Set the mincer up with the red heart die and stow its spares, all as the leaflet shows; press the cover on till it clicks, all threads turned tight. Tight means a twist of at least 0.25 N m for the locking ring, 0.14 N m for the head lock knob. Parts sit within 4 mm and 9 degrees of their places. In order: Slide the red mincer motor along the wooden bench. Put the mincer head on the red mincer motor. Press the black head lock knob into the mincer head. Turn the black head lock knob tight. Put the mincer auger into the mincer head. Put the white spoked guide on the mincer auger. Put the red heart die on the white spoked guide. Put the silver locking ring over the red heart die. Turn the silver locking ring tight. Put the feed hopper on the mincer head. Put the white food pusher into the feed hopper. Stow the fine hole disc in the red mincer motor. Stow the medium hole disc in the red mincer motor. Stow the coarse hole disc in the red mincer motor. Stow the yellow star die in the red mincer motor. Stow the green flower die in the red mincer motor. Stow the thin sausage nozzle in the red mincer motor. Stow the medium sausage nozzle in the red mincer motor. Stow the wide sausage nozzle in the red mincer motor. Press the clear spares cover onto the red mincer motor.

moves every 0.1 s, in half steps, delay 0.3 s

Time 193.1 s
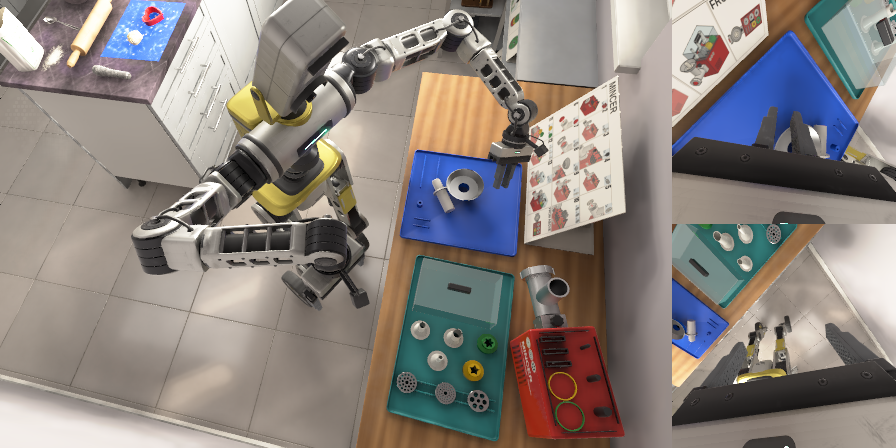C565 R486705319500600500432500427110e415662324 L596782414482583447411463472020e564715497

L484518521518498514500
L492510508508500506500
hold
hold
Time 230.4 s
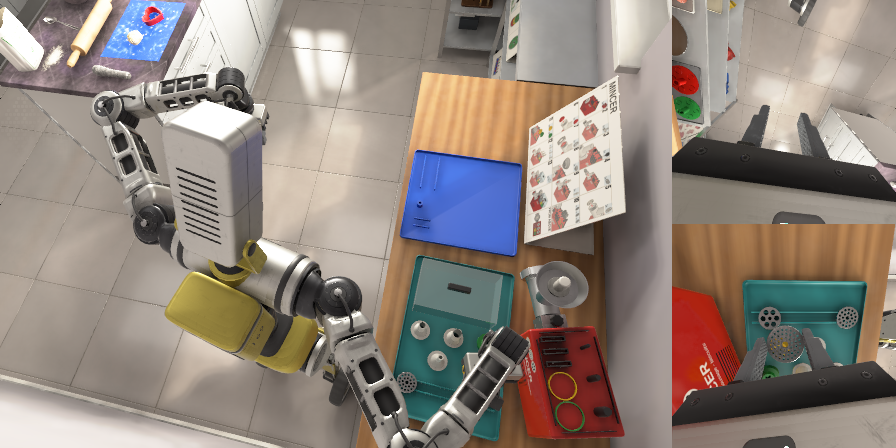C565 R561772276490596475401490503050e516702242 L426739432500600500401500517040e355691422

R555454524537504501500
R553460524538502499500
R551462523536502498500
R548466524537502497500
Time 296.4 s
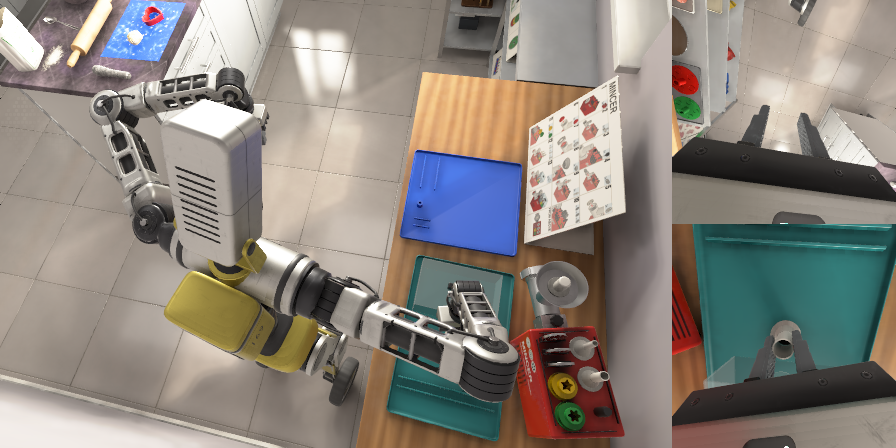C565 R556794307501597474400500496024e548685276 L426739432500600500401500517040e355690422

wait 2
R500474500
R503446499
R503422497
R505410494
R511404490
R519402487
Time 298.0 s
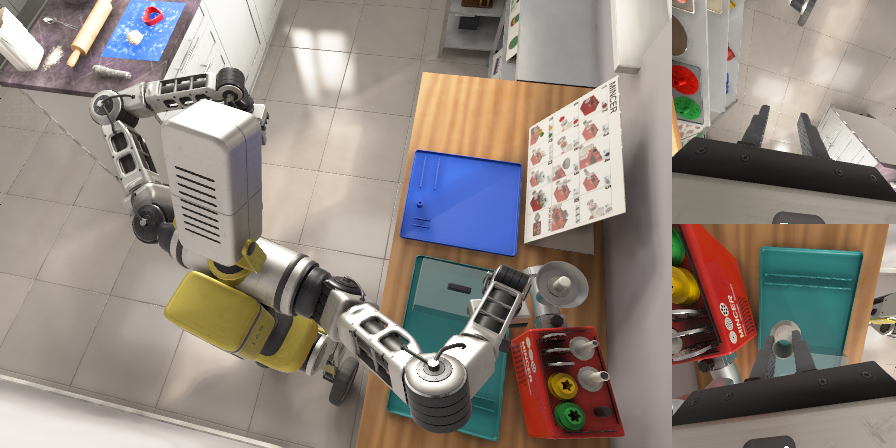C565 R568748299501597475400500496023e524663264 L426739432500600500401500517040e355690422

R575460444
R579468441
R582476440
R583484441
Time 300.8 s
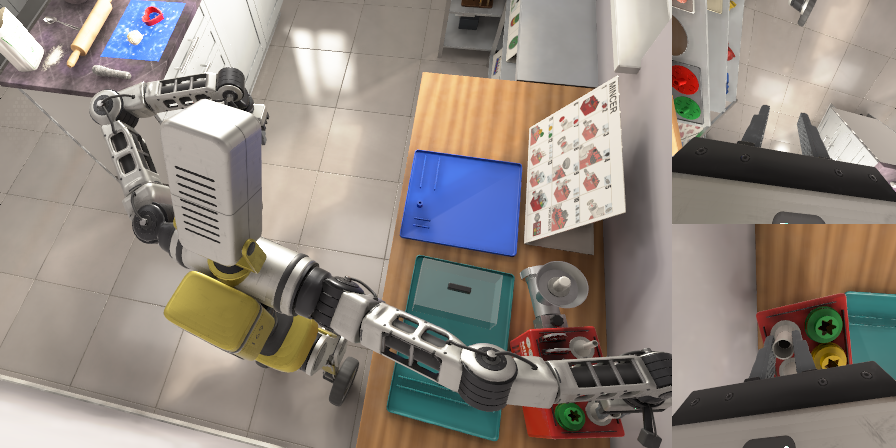C565 R620750260501597475400500496023e548689273 L426739432500600500401500517040e355690422

hold
hold
hold
hold
hold
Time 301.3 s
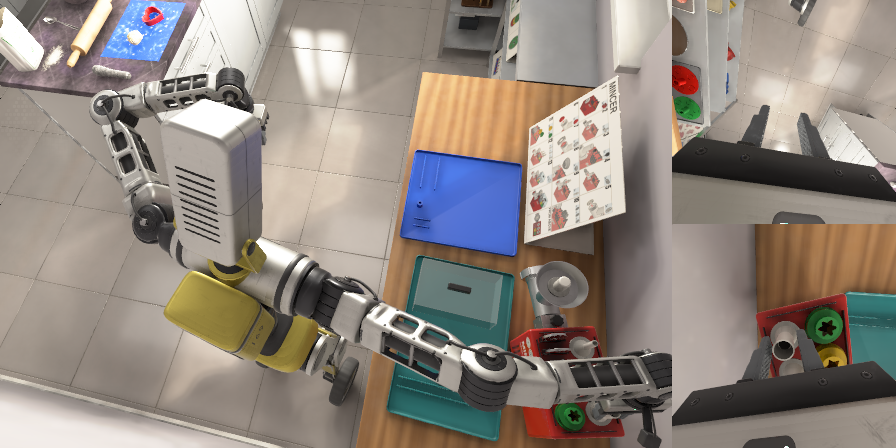C565 R620751260501597475400500496035e548689273 L426739432500600500401500517040e355690423

R500470500
R496440505500498500500
R480432524502490501500
R464444547505478504500
R450466563506470505500
R444488571506466505500
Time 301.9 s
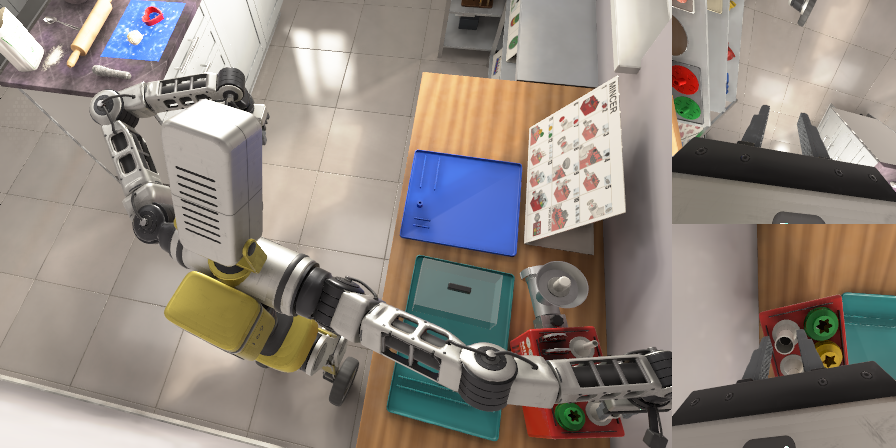C565 R620744260501597475400500496035e547687273 L426739432500600500401500517040e355690423

R441502574506464505500
R442508577506464505500
R441512579506464505500e475492478
R441516579508464506500
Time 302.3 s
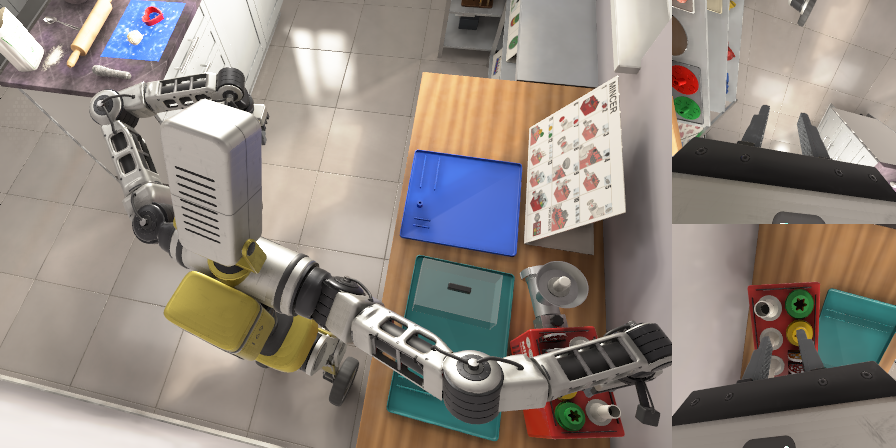C565 R610736273503598478403498475035e538676268 L426739432500600500401500517040e355690423

R442520577508464506500
R442522575506464505500
R440524576506464507500
R440528576508466508500
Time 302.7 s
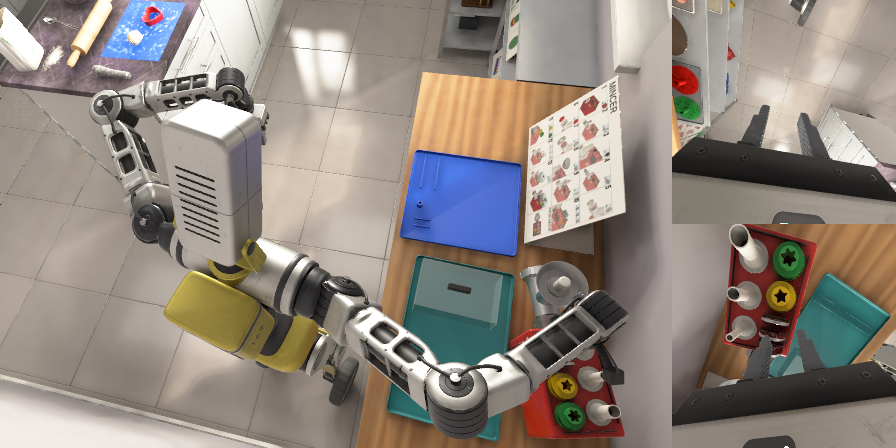C565 R597739289505599484413496450035e532673263 L426739432500600500401500517040e355690423

R442534577508466506500
R442536577506464505500
R440540576506464505500
R441548574506466505500
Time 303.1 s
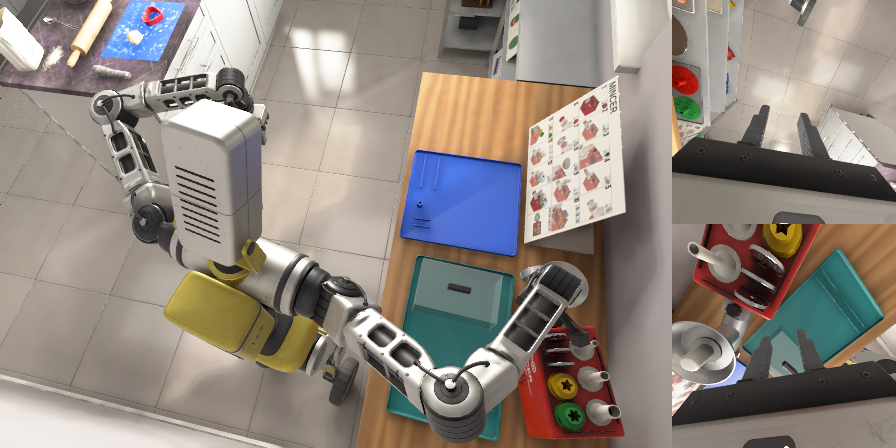C565 R584744306505599490430496429035e532674262 L426739432500600500401500517040e355690423

R444554571508466506500
R448560569506468505500
R454570558505472504500
R463574545505478504500
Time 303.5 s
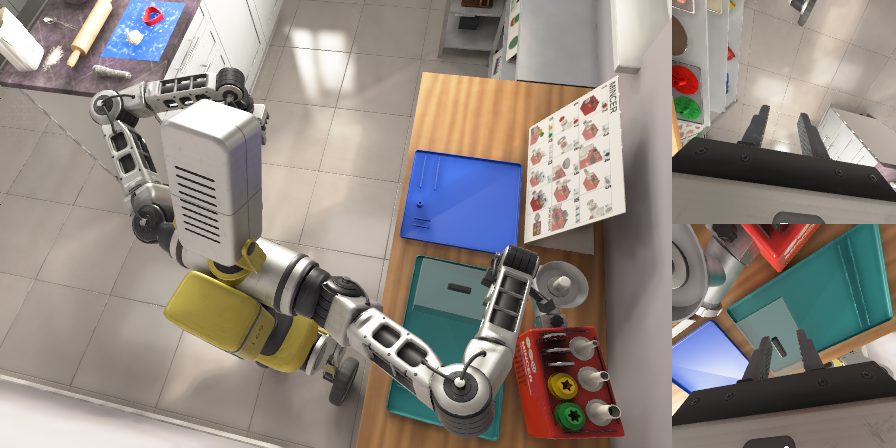C565 R573751320503600495449497414035e536678264 L426739432500600500401500517040e355690423

R477564527504488502500
R490546513502494501500
R496526505
R499510502
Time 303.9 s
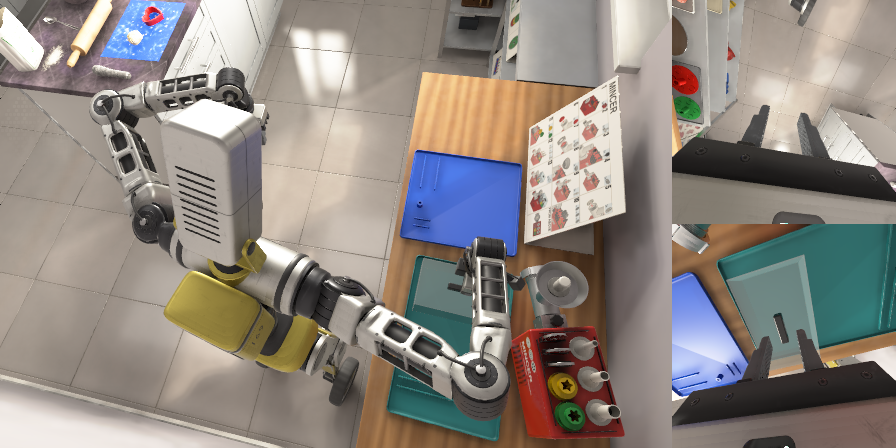C565 R561767335500600500471500404035e545687270 L426739432500600500401500517040e355690422

hold
hold
hold
hold
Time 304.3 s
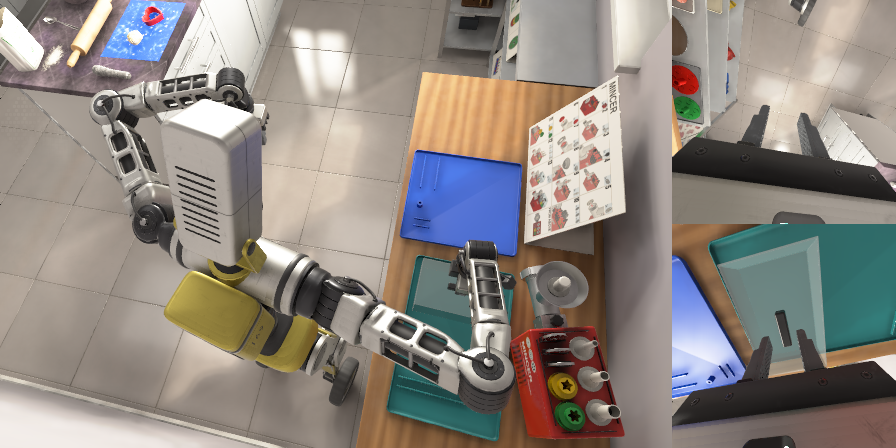C565 R560774337500600500474500403035e547690272 L426739432500600500401500517040e355690422

hold
R500518500
R501538498
R501542498
R500532500
R500524500
R500518500
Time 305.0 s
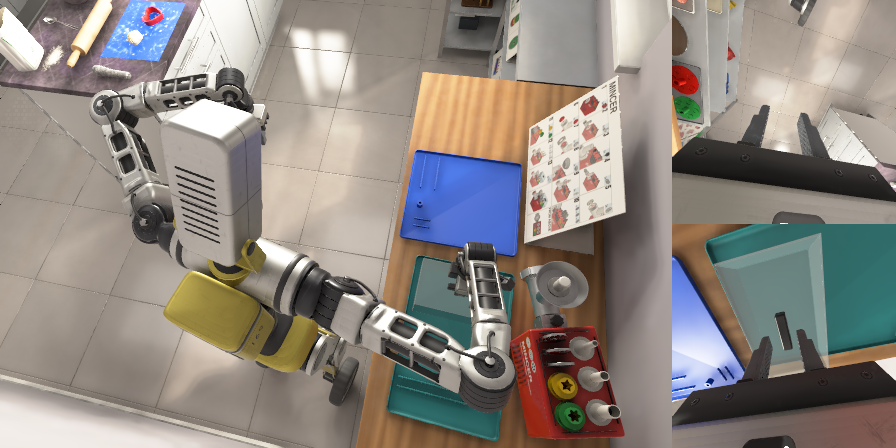C565 R560778337500600500474500404035e548692273 L426739432500600500401500517040e354690422

R500510500
hold
hold
R500498500500502500465
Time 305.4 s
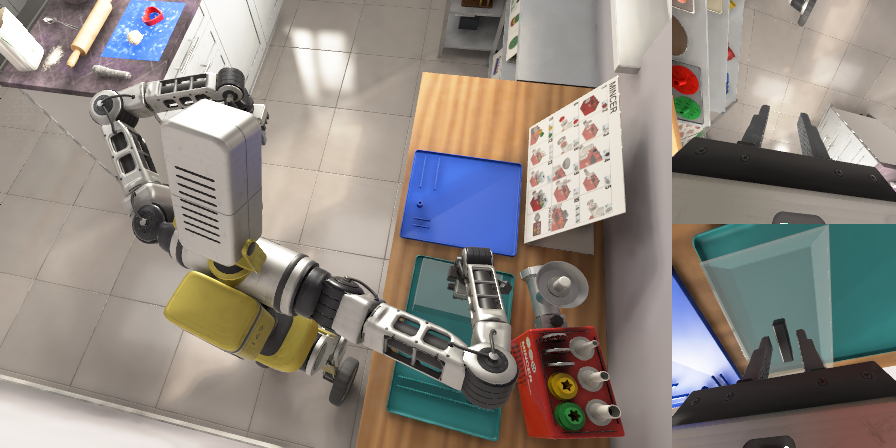C565 R560784337500600500474500404035e550694274 L426739432500600500401500517040e355690422

hold
R500500500
hold
hold
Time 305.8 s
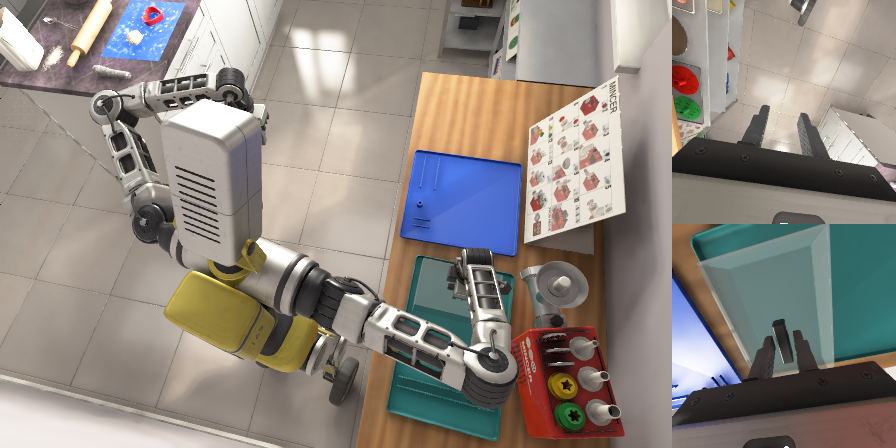C565 R560784337500600500473500404015e550694274 L426739432500600500401500517040e355690422

hold
R500472500
R500442500
R500414500
R501398498
R503390497500502500500
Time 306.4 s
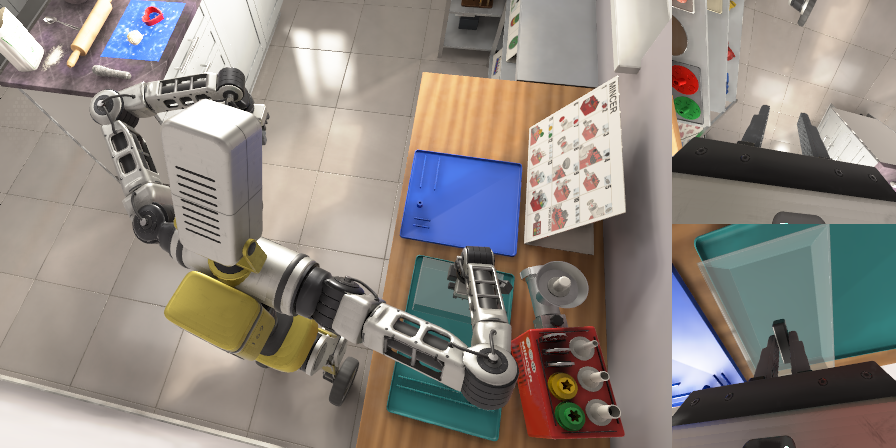C565 R560780337500600500473500404015e549693274 L426739432500600500401500517040e355690422

R504390495
R506390492500504500500e479486479
R509390491500506500500e481488483
R509392489500506500500e484484491
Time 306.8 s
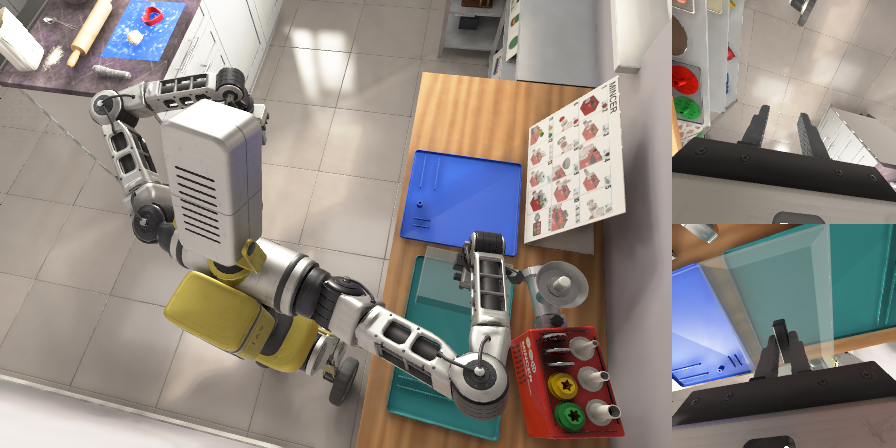C565 R560761336500600500472500404015e544685269 L426739432500600500401500517040e355690423

R510392487500508500500e486480496
R514392484500510500500
R521398479500514500500
R530420467500522500500
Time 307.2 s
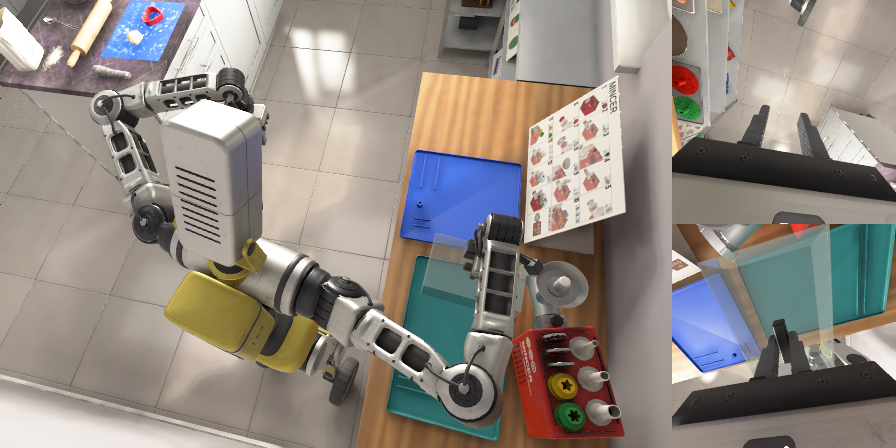C565 R562734334500600501468500405015e539681266 L426739432500600500401500517040e355690422

R540446454500528500500e472466494
R549472445500532500500e467464492
R551490440498536499500e474478490
R554500439498538499500e484492491
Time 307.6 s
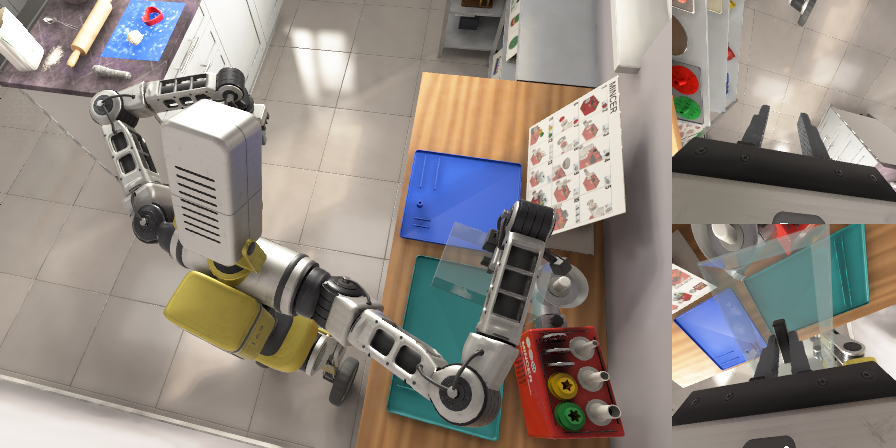C565 R567715328500600501456501410015e536677265 L426739432500600500401500517040e355690423

R556502439500538500500e490496493
R555500437500538500500e495498496
R552498438498538499500
R554498439498538499500
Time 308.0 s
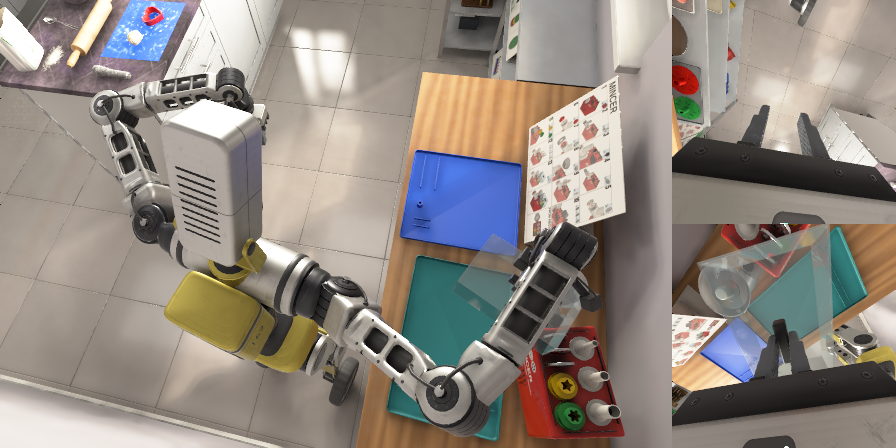C565 R579713315499600501433500426015e531672263 L426739432500600500401500517040e355690422

R554500439498538499500
R554500439498538499500
R554500439499538497500
R554498439501538498500
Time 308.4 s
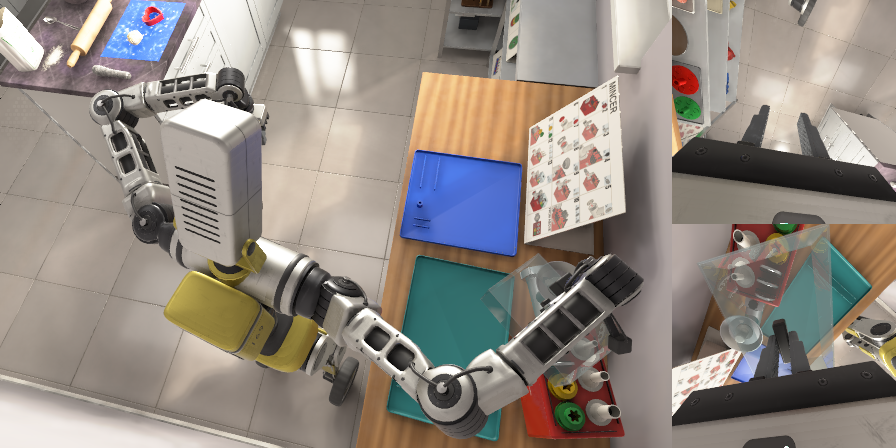C565 R589713303499600501417500445015e531672263 L426739432500600500401500517040e354690422

R554502439500536500500
R552512442498536499500
R548526447498532499500
R532536462498522499500
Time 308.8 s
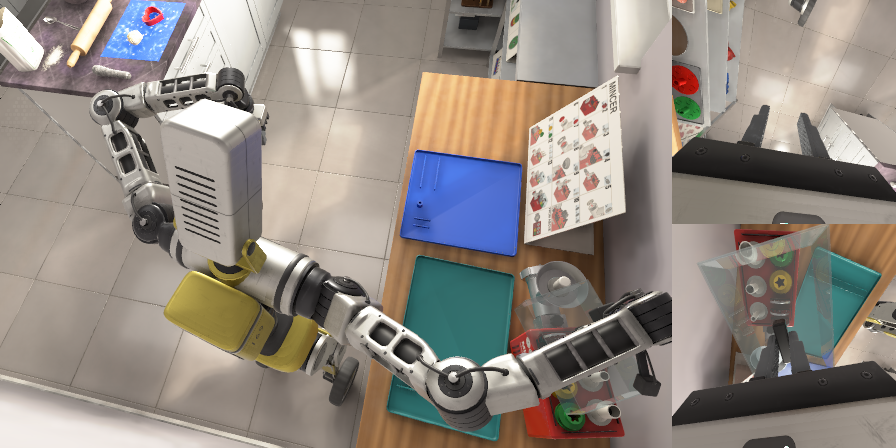C565 R601713290500600501404500471015e534673266 L426739432500600500401500517040e354690422

R518538480498512499500
R508522492500506500500
R503508499
hold
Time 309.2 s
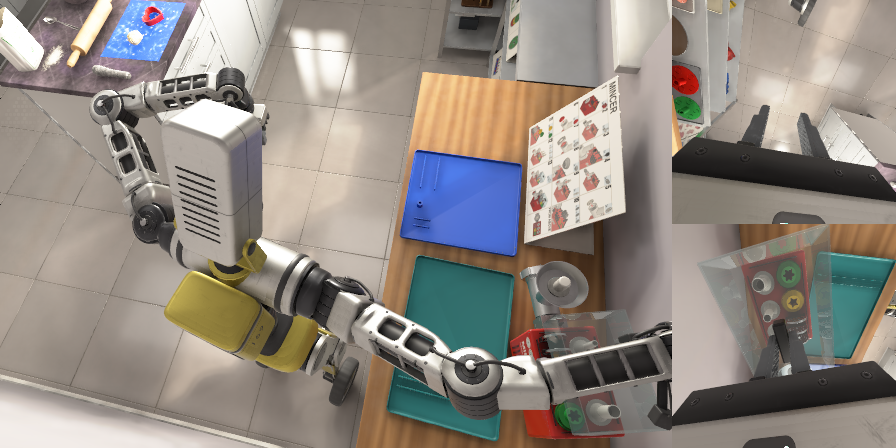C565 R611719278500600500400500495015e540677270 L426739432500600500401500517040e354690422

hold
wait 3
R498520499
R498544499
R500556500
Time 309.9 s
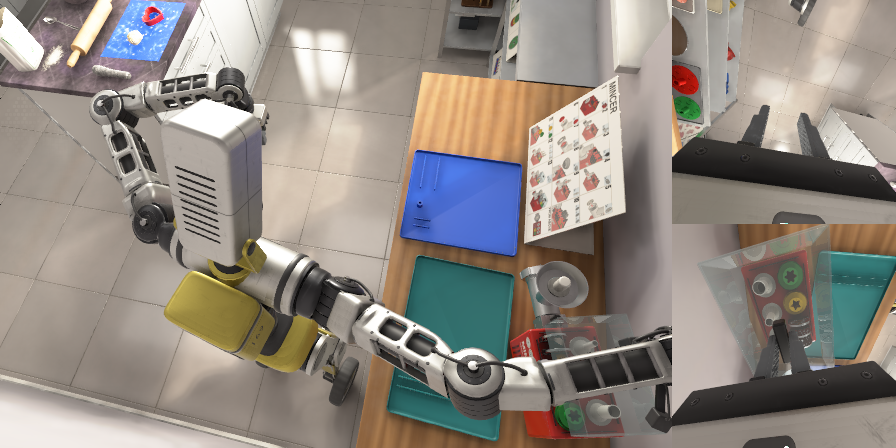C565 R612721277500600500400500496015e541679270 L426739432500600500401500517040e355690422

R502554501
R499550502
R499544502
R500532500
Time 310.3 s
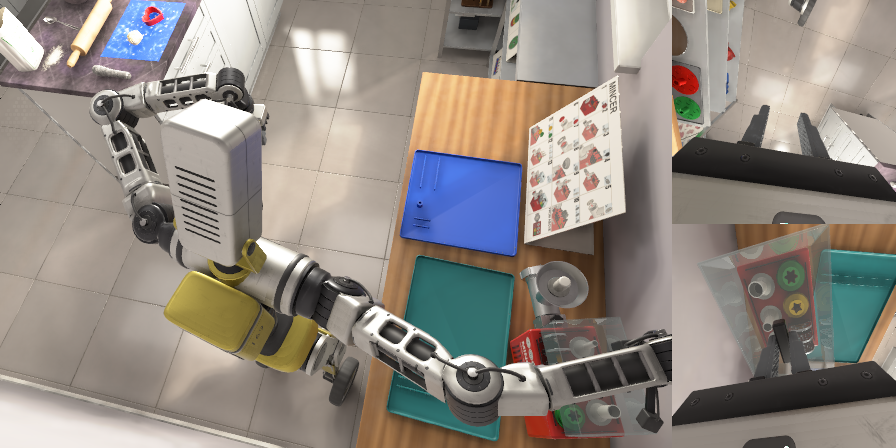C565 R612729277500600500400500496015e540681267 L426739432500600500401500517040e355690422

R500520500
R500508500
R500506500500500500500
hold
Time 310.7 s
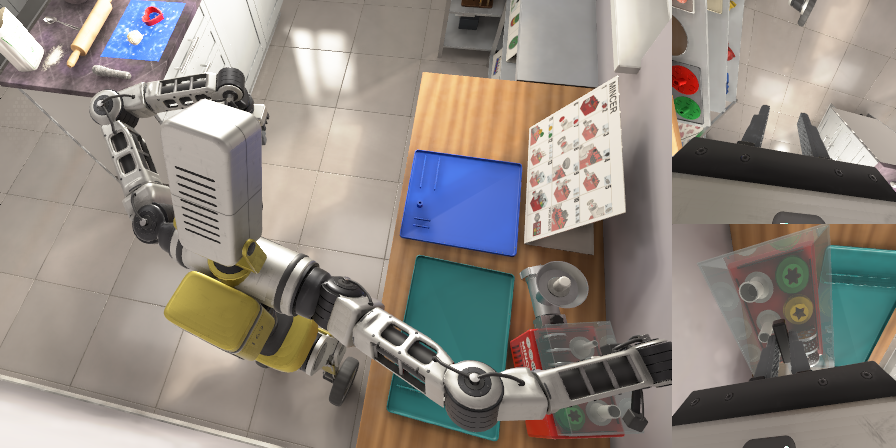C565 R612739277500600500400500496015e541684266 L426739432500600500401500517040e355690422

hold
hold
R500502500
R498508499
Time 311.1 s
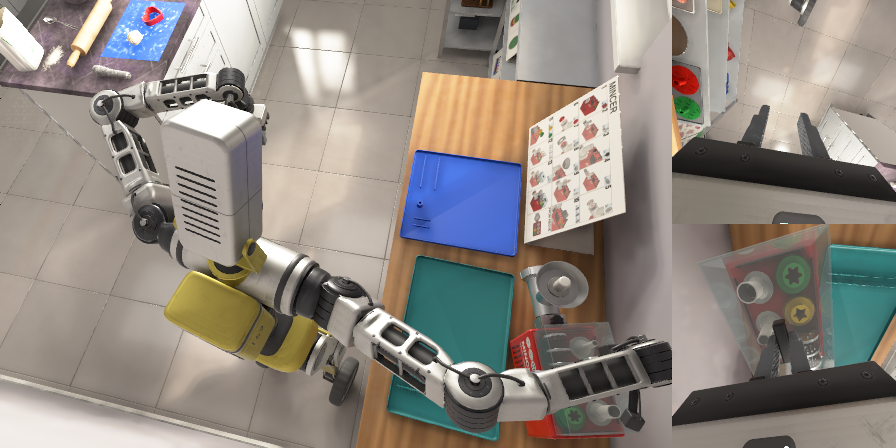C565 R612740277500600500400500496015e541684265 L426739432500600500401500517040e355690422

R498512499
R500518500
R500522500
R500526500
R502528501
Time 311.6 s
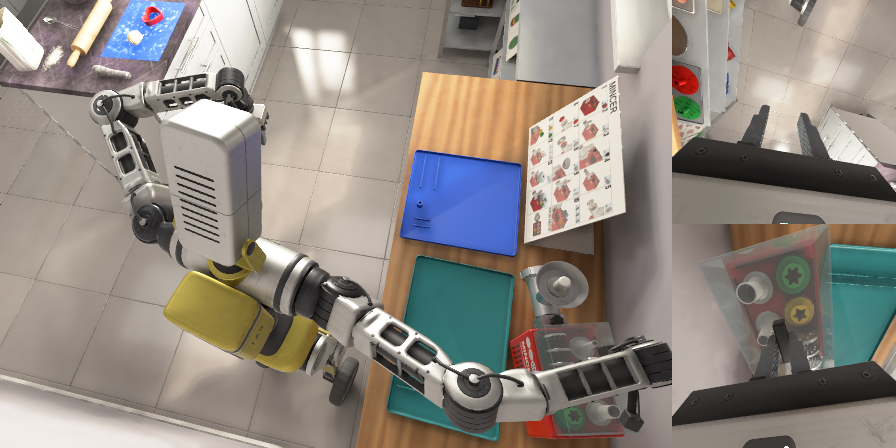C565 R612740277500600500400500497015e540684265 L426739432500600500401500517040e355690422

hold
hold
R499518502
R500510500
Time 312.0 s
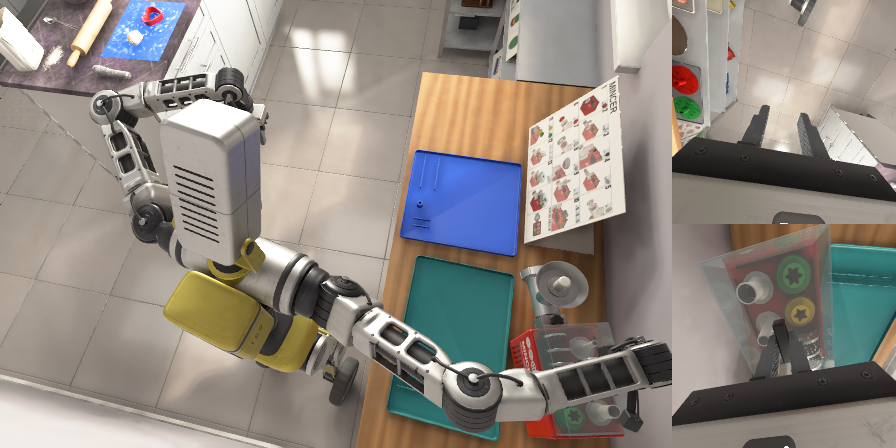C565 R612741277501600501400501497015e540684265 L425739432500600500401500517040e355690423

R500502500
R500494500
hold
hold
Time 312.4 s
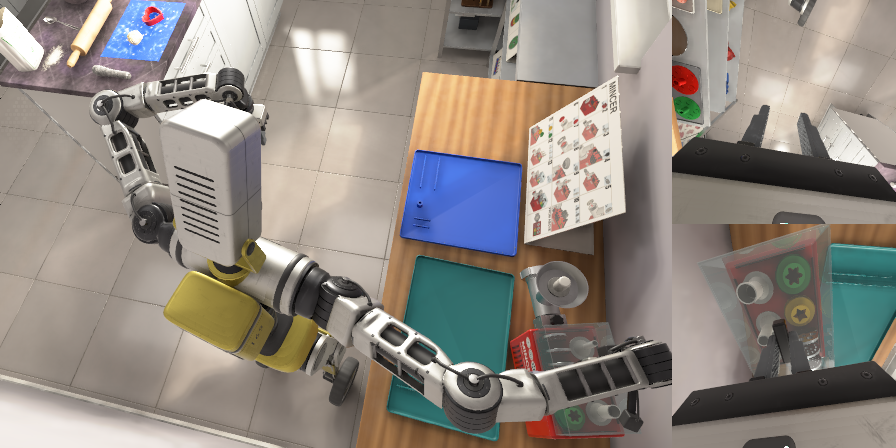C565 R612741277501600501400501497015e540684265 L426739432500600500401500517040e355690423

hold
R500496500
R500500500500500500516
hold
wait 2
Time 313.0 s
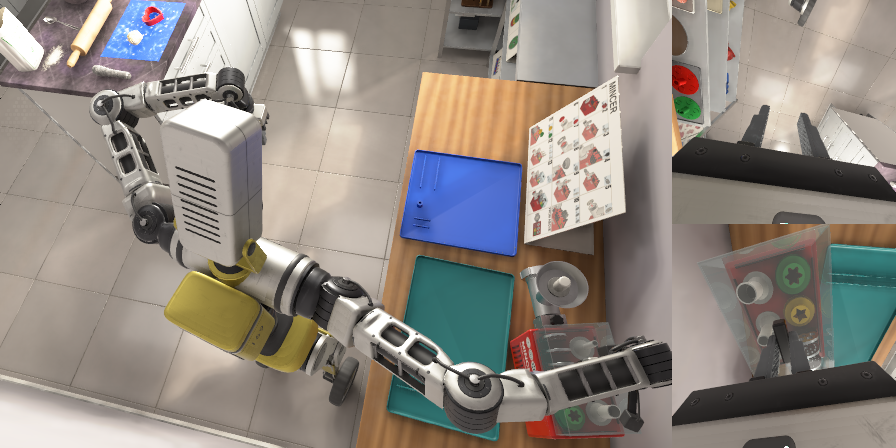C565 R612741277500600500400500496015e540684265 L426738432500600500401500517040e355690422

R500496500499500502512
R500476500
R500452500
R498434499
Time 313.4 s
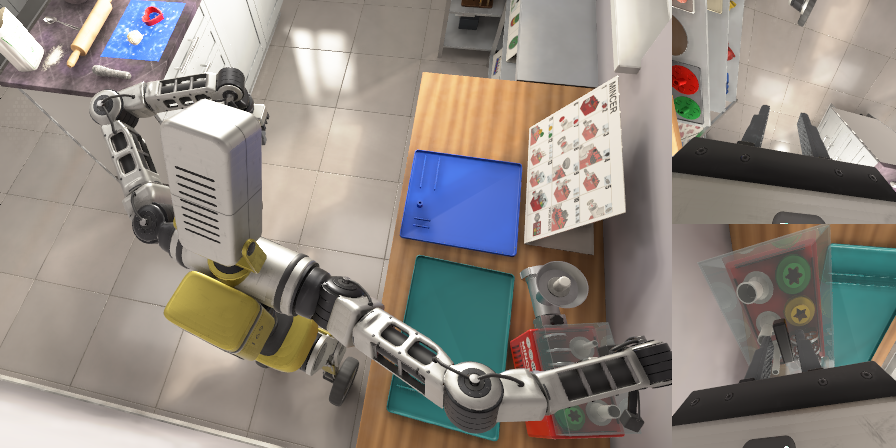C565 R612740277500600500400500497031e540684265 L426739432500600500401500517040e355690423

R497428501500500500517
R499440502
R500458500
R500480500
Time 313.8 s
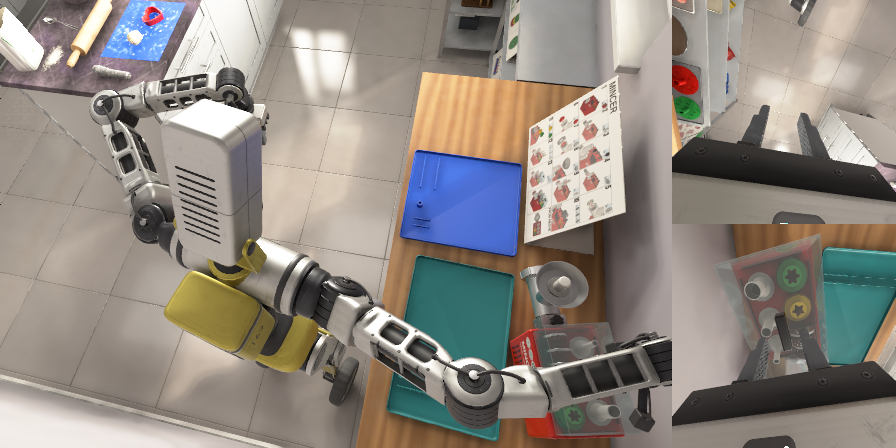C565 R612731277500600500400500497043e541682267 L426739432500600500401500517040e355690423

R500494500
hold
hold
hold
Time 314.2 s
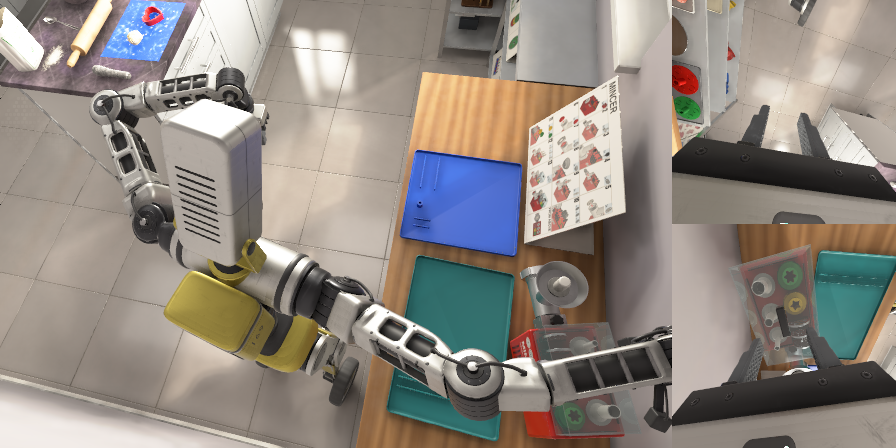C565 R611722277500600500400500496060e541679269 L426739432500600500401500517040e355690423

hold
hold
hold
hold
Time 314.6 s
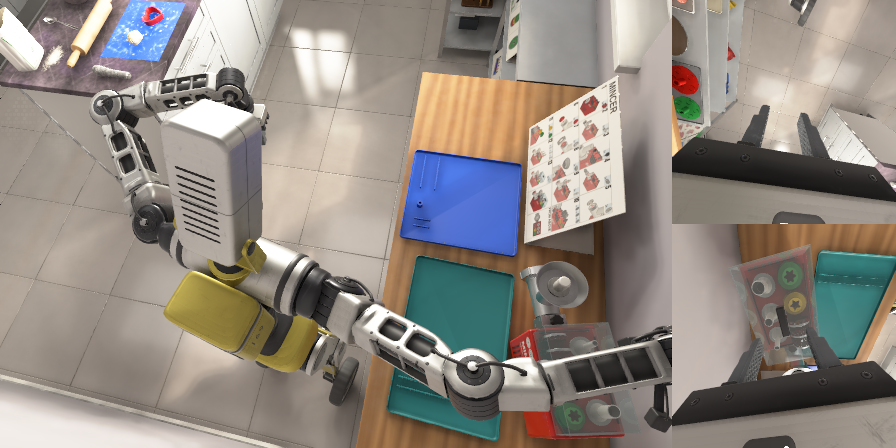C565 R611722277500600500400500496060e541679269 L426739432500600500401500517040e355690422

hold
hold
hold
hold
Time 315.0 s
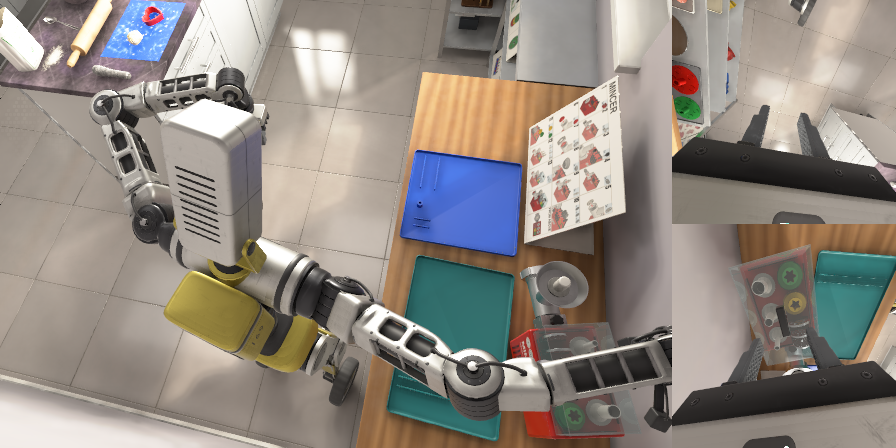C565 R611722277500600500400500496060e541679269 L426739432500600500401500517040e355690422

done
